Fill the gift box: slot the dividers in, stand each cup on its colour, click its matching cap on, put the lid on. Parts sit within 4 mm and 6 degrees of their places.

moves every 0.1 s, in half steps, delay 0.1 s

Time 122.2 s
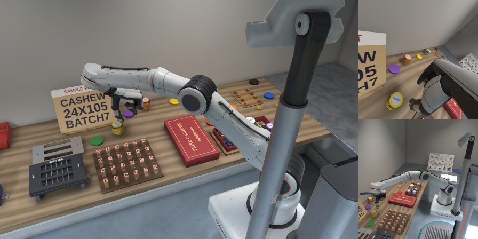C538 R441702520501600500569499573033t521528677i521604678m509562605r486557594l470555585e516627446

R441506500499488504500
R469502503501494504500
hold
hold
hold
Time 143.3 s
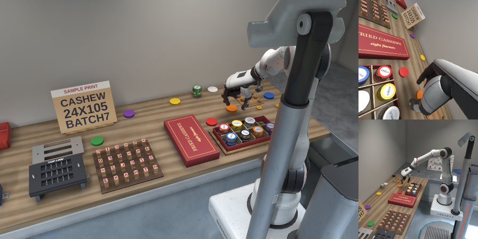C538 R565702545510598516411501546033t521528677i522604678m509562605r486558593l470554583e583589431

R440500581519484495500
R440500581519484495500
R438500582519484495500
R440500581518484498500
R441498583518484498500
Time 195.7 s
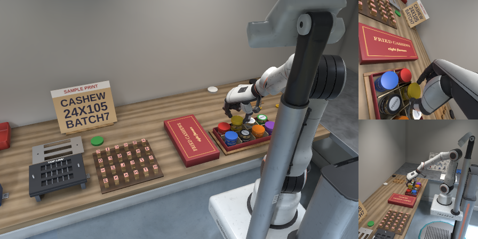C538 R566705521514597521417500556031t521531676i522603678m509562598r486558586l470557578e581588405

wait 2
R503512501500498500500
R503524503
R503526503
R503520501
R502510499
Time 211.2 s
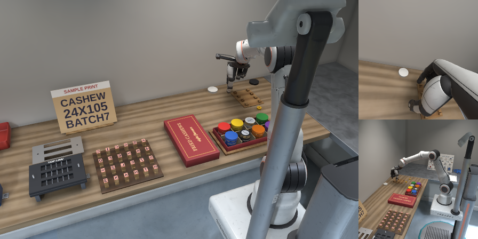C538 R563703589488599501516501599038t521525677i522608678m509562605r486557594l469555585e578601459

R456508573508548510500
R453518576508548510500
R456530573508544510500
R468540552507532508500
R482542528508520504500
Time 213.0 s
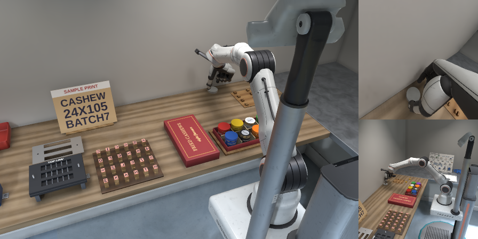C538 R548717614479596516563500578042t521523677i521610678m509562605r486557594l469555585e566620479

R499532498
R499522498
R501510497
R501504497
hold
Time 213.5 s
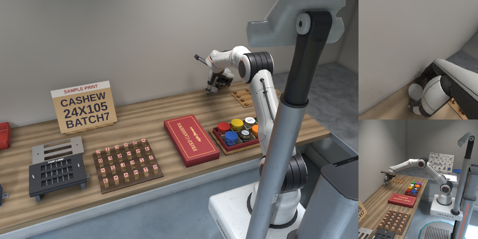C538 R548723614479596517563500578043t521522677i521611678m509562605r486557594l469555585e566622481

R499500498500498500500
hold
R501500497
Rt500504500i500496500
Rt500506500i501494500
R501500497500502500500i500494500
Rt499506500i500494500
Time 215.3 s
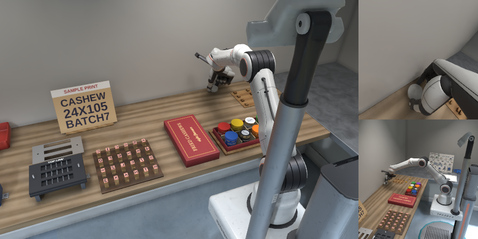C538 R548718612479596517562499579032t521528677i521601678m509562598r486558587l470557579e567619478

R536454417500488500500
R540474405500486500500
R538488399498484501500
R541492400498484501500
R540496398498484501500
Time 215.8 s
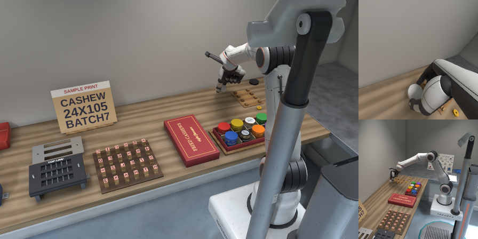C538 R557707590478596515552499585032t521528677i521601678m509562598r486558587l470557579e574601458

R541496400498484501500
R540494398497484499500
R539494401496484499500
R537496408496486501500
R532496418498488501500
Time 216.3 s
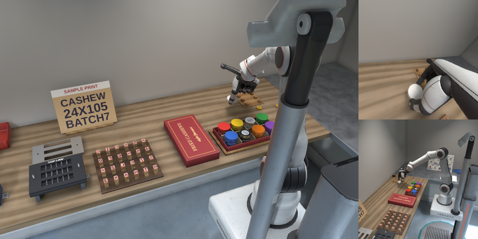C538 R568705563476596512539498592032t521528677i521601678m509562598r486558587l470557579e580590435

R529496421498488501500
R531496421498488501500
R531496421498488501500
R532496418496488501500
R530500425497492499500
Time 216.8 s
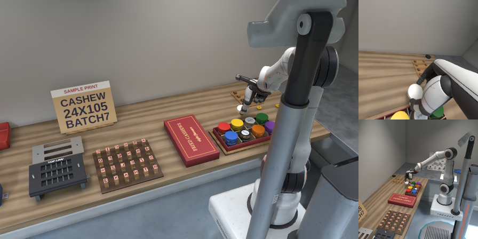C538 R577704540475596510529498596032t521528677i521601678m509562598r486558587l470557579e582588415

R525506440497494499500
R515506465
hold
R501502497
hold
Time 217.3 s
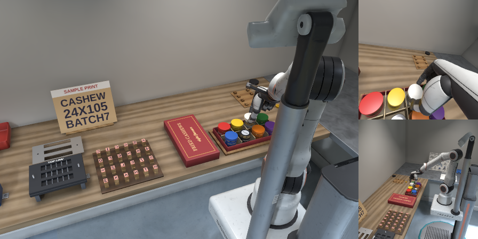C538 R582705527475596508525498597032t521528677i521601678m509562598r486558587l470557579e580588404

hold
hold
R503510503
R505520507498500501500
R504522505
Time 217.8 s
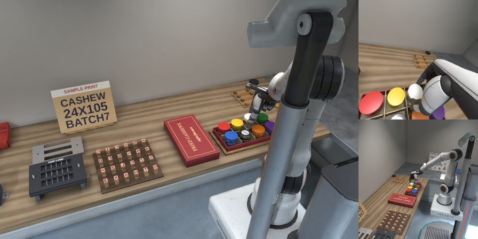C538 R583706527475597507525499597032t521528677i521601678m509562598r486558587l470557579e580588405

R503518503
R502510499
hold
hold
hold
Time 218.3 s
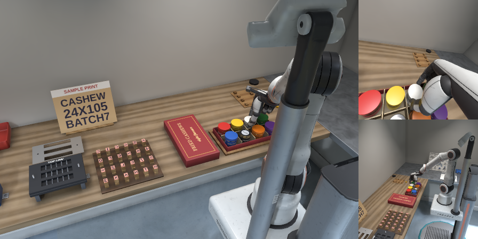C538 R583710528475597506525500597032t521528677i521601678m509562598r486558587l470557579e581588409

hold
hold
R498500501
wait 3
Rt500503500i501497500
Rt500499500i500499500
Ri500501500
Rt500498500i500502500
R500496500t500498500i500503500
R501490502t500497500i500503500
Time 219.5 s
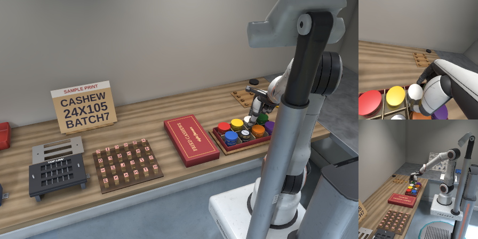C538 R583710528475597506525500597034t521526677i521603679m509562598r486558587l470557579e581588410

R502472510t500497500i500505500m500500503r500500503l500499502
R506458523t500499500m500500505
R513456555500504500500t500501500m500500506r500500503l500500502
R520466584500508500500i500500499r500500503l500500502
R523484600500510500500m500500503l500500502
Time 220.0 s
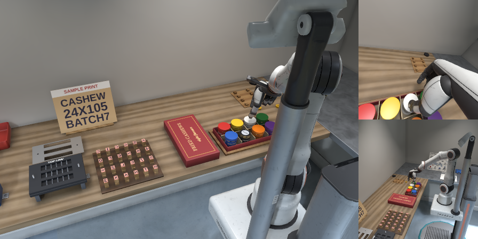C538 R585702537475596507527500596039t521524677i521608679m509561603r486558590l469556581e581588411

R524498602502512499500r500500503l501500502
R522504603502512499500r500499502l501500502
R522504603503512501500
R522506603504514501500l500499501
R524506602504516499500
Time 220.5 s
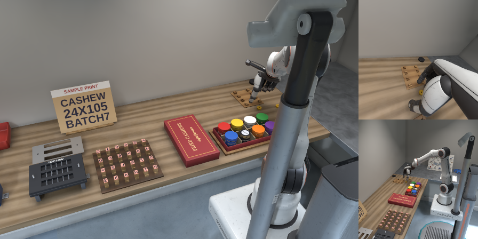C538 R591701566475596508537502593038t521525677i521608678m509561605r486557594l470556584e585591435

R524506602504516499500
R524506602504514499500
R524506602504514499500
R526506601504514499500
R528506601504514499500
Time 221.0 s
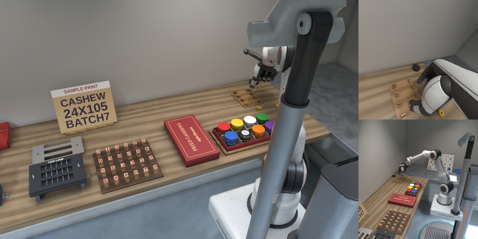C538 R598704595476596512549502587038t521525677i521608678m509561605r486557594l469555584e588601459

R530508600504514499500
R530508600504514499500
R529508598504512499500
R525510587504510499500
R523512577504510499500
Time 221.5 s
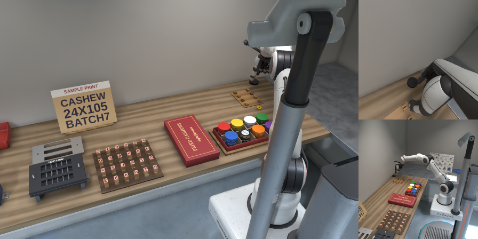C538 R606706622477596514558502581038t521525677i521608678m509561605r486557594l469555584e591621481

R519516565506508498500
R515524552
R508526535504502499500
R504514516502502499500
hold
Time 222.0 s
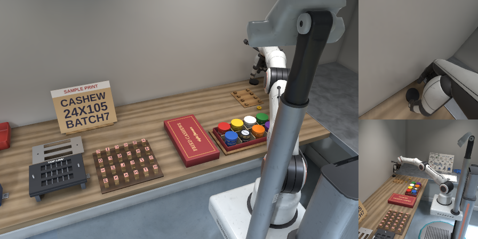C538 R610713637479596516562501578038t521525677i521608678m509561605r486557594l469555584e593643494

hold
hold
hold
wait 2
R499496496
hold
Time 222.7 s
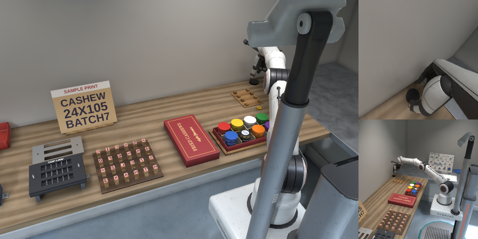C538 R610712637479596517562500578038t521525677i521608678m509561605r486557594l469555584e593644495

hold
hold
R499512496t500497500i500503500
R499526496
R499536496
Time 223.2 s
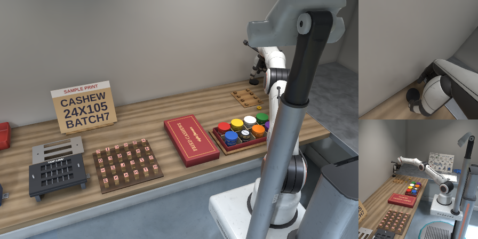C538 R610714637479596517562500578040t521524677i521609678m509561605r486557594l469555584e593644494

R499536498
R499532498501502497500
R499524496
R499512496500500500500
hold
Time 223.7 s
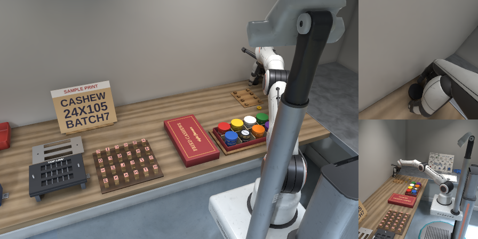C538 R610723637480596517563499578042t521522677i521610678m509561605r486557594l469555584e593646495

hold
Rt500499500
Rt500504500i500498500
Rt500506500i500496500
Ri500496500
Rt499506500i500496500
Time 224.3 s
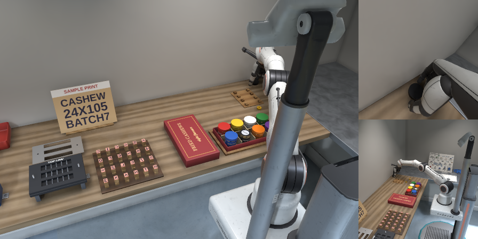C538 R610723636479596517563500578039t522525677i521608678m509561605r486557594l469555584e593646495

Rt499505500i500496500
Rt499505500i500496501
Rt500506500i500496501
Rt500506500i500495500
Rt500502499i500497499
Rt500505499i501494499m500500498r500501498l501500499
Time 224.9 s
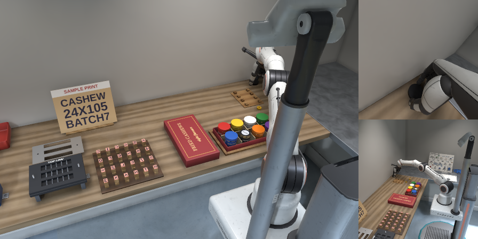C538 R610723637479596517563500578031t522529677i521602679m509561605r486557594l469555584e593646495

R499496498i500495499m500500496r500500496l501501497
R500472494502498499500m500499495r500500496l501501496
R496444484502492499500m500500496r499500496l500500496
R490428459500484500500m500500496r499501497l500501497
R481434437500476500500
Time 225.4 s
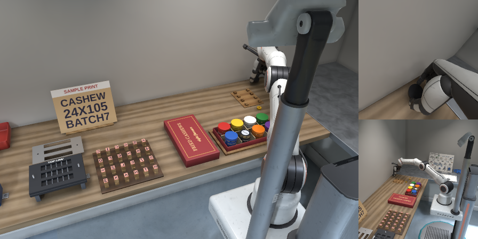C538 R609716634479596516559499580031t522529677i521602678m509561600r486557589l470556580e593641493

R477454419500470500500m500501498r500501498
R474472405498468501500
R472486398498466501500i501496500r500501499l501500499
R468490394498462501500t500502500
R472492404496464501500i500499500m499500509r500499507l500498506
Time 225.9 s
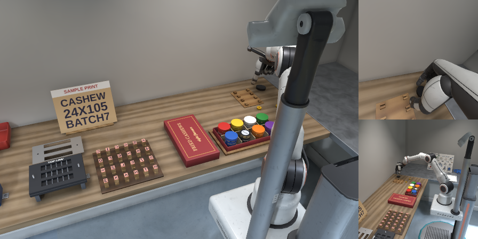C538 R603707610477597511534498594024t522534676i522597678m509562597r486558586l470557578e593615476

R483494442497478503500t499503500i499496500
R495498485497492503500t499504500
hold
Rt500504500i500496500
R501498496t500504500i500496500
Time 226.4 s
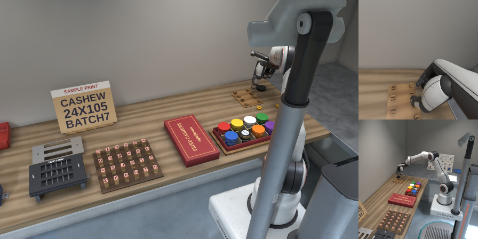C538 R600706600475597506521499598018t521538676i522594678m509562606r486557593l469555584e594608468

Ri500495500
Rt500504500i501495500
Rt500499500i501498500
R499496498t500493500i500509500
Rt500487500i499516500
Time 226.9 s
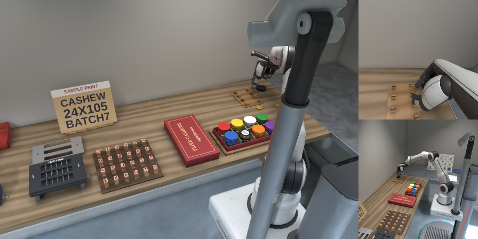C538 R600706600475597506521500598012t521542676i523588678m508562606r486557593l469555584e594608468

R499494498t500484500i499519500
R499494498t500486500i500515500
R499492498i500508500
Ri499503500
R499494498
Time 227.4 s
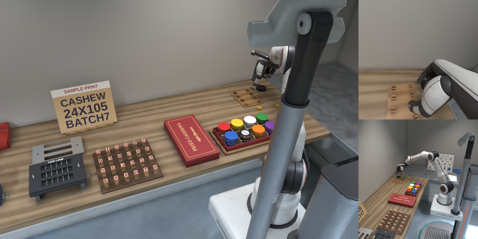C538 R600705600475597506521500598042t521523676i522610678m508562606r486557593l469555584e594608468

hold
hold
hold
R517500517500494494500
R533504537498486490500
R538506548496480484500
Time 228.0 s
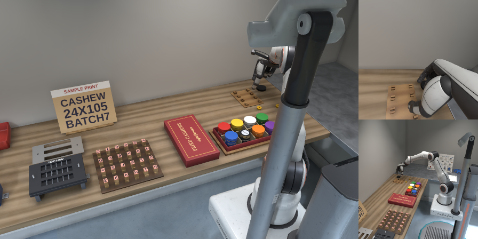C538 R601705602477597505519499598043t521522676i521611678m508562606r486557593l469555584e594609469

R537506548499476479500
R534508547501474478500
R535514545503474478500
R531524538502478482500
R523528530502486489500
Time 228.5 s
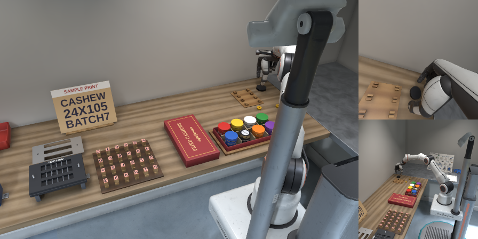C538 R612708615494600500496500600043t521522676i521611678m508562606r486557593l469555584e599625483

R512518517502494495500
hold
hold
hold
R500510500502500499500
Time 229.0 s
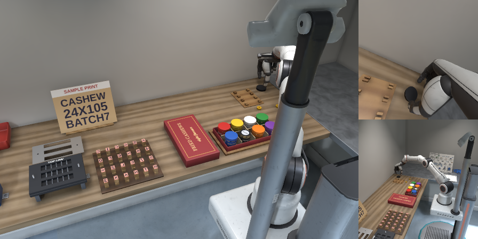C538 R616712619500600500489500599043t521522676i521611678m508562606r486557593l469555584e601633487

R503524501
R503536501502502499500
R504536501
R501532497
R499522498
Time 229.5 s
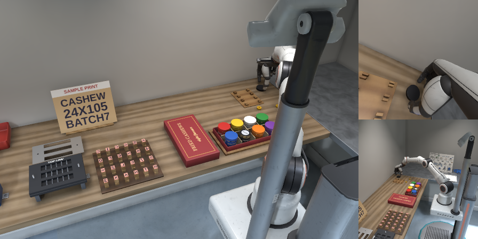C538 R617720620500600501490499599043t521522676i521611678m508562606r486557593l469555584e601635488

R499510498
R499502498
hold
hold
Rt500507500i500495500
hold
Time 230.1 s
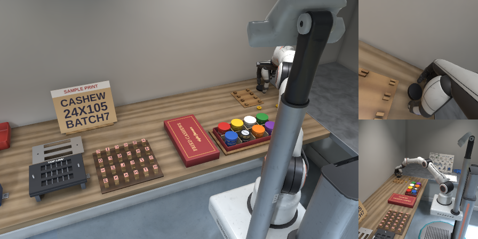C538 R617723620500600501490499599043t521522676i521611678m508562606r486557593l469555584e601636489

Ri500495500
Rt500504500i500494500
Rt500504500
Rt500504500i500494500
Rt500499500i500498500
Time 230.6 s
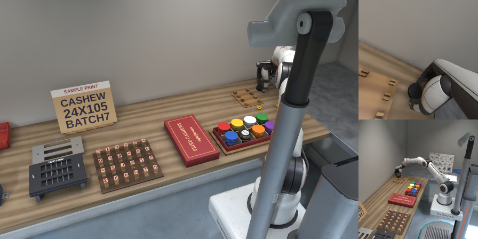C538 R617723620500600501490499600032t521530677i522604678m508562606r486557593l469555584e601636489

Rt500503500i500495499m500500498r500500499l501500499
Rm501500495r500501496l501501497
R499494496t500504499i500495499r500500496l501501496
R497470492500498500500m500500495r500500496l501501496
R494444483500496500500t501504499m500500496r500501497l500501497
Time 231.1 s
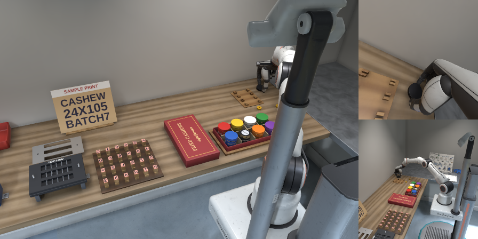C538 R617723620500600501490499599031t521530677i521603678m509562601r486557590l470556581e601635489

R485426459502490499500r500501497
R476432432500484500500
R466450412498480501500
R462472401498480501500
R458486396498478501500
